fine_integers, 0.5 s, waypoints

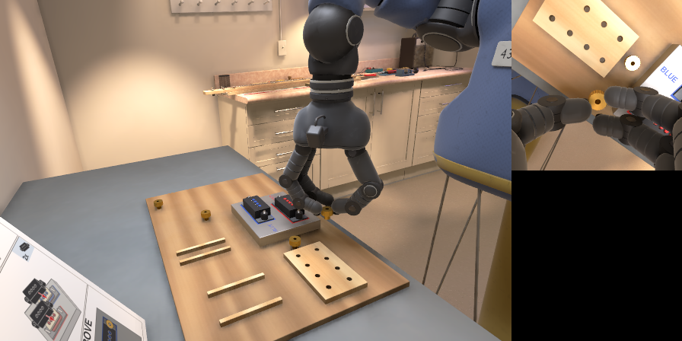R 496 -64 68, 0 1 -100, 64 -77 0, 6, tips 0 -17 158, 15 16 161, -15 7 158. Camera 749 333 319, -30 -89 -36, -94 34 -6
49574,-6364,6828,-29529,-10600,-78,588,0,-1665,15835,1517,1634,16063,-1517,713,15843

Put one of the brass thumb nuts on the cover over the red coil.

51554,-11703,7082,-24078,-20234,-75,0,0,-1234,15593,1517,1029,15742,-1517,758,15830
